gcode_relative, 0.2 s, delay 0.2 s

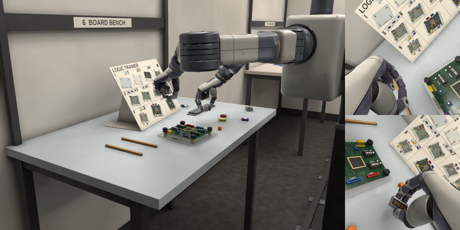R 471 66 87, 4 2 -100, 82 57 4, 14, tips 16 33 124, 24 62 125, 7 62 125, -10 43 56, -22 42 51. L 469 311 161, -1 0 -100, -100 -1 1, 0, tips 17 -39 106, 19 -51 108, 7 -44 68, -10 -41 60, -22 -40 54. Base. Camera -324 1189 433, 64 -72 -27, -75 -66 0

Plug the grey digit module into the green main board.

T1 G91 G1 X-10.5 Y24.2 Z0.1 A-0.2 B0.0 C8.4 S0.0
